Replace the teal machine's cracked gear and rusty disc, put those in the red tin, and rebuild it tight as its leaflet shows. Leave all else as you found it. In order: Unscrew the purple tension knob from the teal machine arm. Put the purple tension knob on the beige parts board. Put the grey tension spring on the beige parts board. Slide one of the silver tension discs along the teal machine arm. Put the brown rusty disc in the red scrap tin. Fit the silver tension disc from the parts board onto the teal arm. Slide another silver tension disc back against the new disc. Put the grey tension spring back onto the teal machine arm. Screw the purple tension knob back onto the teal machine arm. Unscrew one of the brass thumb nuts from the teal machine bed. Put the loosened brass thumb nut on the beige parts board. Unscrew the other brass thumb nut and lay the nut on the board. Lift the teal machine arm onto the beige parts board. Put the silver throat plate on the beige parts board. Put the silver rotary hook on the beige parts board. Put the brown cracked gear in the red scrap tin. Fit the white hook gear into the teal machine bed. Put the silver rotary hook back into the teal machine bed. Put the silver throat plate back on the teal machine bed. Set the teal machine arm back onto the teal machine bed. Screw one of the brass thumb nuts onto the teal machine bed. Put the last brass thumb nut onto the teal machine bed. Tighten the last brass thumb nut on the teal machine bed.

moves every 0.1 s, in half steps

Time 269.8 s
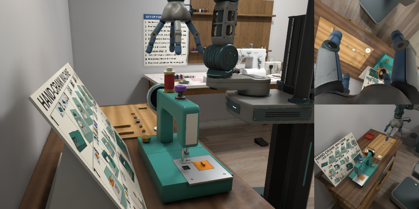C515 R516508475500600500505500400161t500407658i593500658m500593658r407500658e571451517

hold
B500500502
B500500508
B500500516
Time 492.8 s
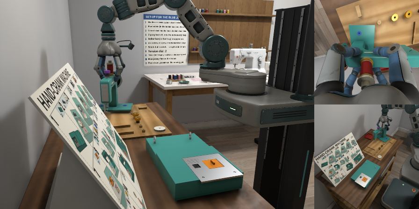C515 R448540518500600500430500428051t500464657i537500657m500534657r466500657e518457517

R503500500i458497477m499461478r542497476
R503500500i458497477m499461478r542497476
R504498499i458497477m499461478r542497476
R503494500i458497477m499461478r542497476
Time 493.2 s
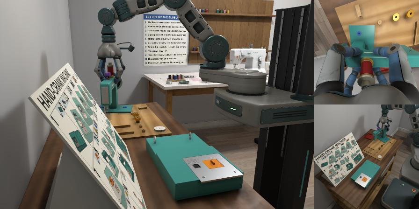C515 R448542518500600500430500428051t500464657i537500657m500534657r466500657e518457517

R503494500i458497477m499461478r542497476
Ri458497477m499461478r542497476
Ri458497477m499461478r542497476
R502490499500500500500i458497477m499461478r542497476
Ri458497477m499461478r542497476
Ri458496477m499461478r542497476
Ri458496477m499461478r542496476
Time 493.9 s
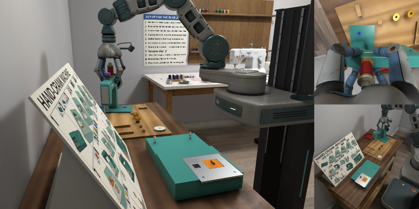C515 R448542518500600500430500428051t500464657i537500657m500534657r466500657e518457517

Ri458496477m499461478r542496476
Ri458496477m499461478r542496476
Ri458496477m499461478r542496476
Ri458496477m499461478r542496476
R502498499t500524490i464497482m499466482r537497481
Rt500510497i484498494m500485494r517498494
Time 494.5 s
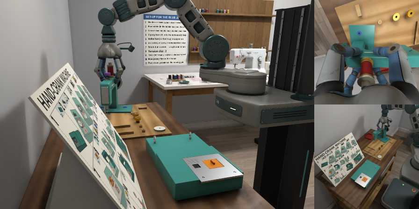C515 R448542518500600500430500428051t500464657i537500657m500534657r466500657e518457517

Rt500499500i501500500m500501500r499500500
Rt500497500i503500500m500503500r497500500
Rt500496500i504500500m500504500r496500500
R501500502t500486500i514500500m500515500r484500500
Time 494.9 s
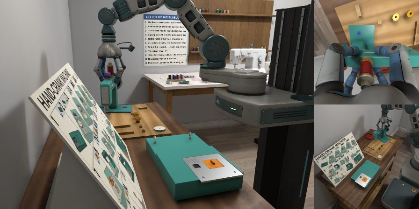C515 R448542518500600500430500428059t500460657i540500657m500538657r462500658e518457517

Rt500484500i515500500m500517500r482500499
Rt500490500i510500500m500513500r486500499
Rt500498500i503500500m500505500r496500499
Rr501500500
Rm500499500
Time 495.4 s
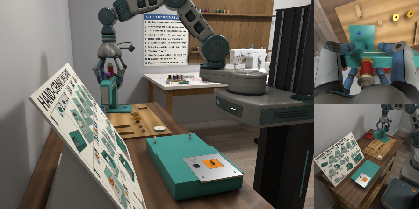C515 R448542518500600500430500428085t500448657i552500658m500552657r448500657e518457517

hold
R500498500
R500484500
R503466500
R518454500
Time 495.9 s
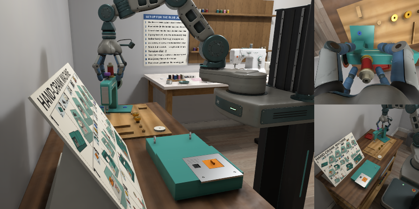C515 R449537518500600500430500428085t500448657i552500658m500552657r448500657e519456517

R537454500
R565466500
R591484496
R595496480
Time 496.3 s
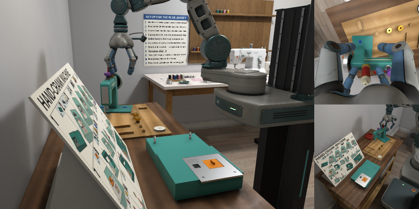C515 R464531517499600500430500428085t500448657i552500658m500552657r448500657e532449518

R583498456
R563500429
R550500408
R541500394
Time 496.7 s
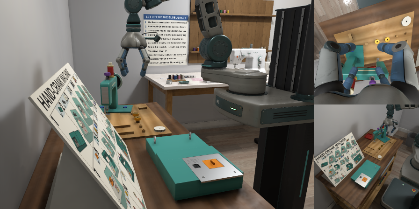C515 R477531501499600501430500428085t500448657i552500658m500552657r448500657e544445515

R539500391499502498500t500496500i504500500m500504500r496500500
R542498391500506500500t500484500i516500500m500516500r484500500
R547496395503508500500t500483500i517500500m500517500r483500500
R548496396503510500500
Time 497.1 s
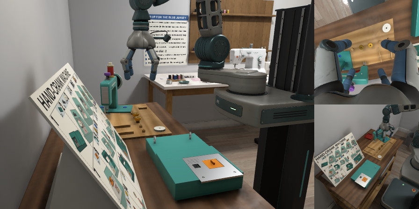C515 R486531478499600502427500432113t500433657i565500658m500565657r434500657e547443509

R548496396503510500500t500495500
R547496397504510502500
R548496396504510502500
R548498396501510502500
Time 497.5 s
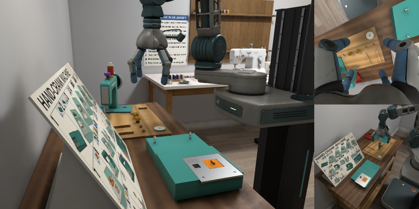C515 R496530456497600505421501438120t500430657i569500658m500569657r431500657e547442502

R547496395501510502500
R548496396504510502500
R548496396504510502500e482510439
R548498396501510502500
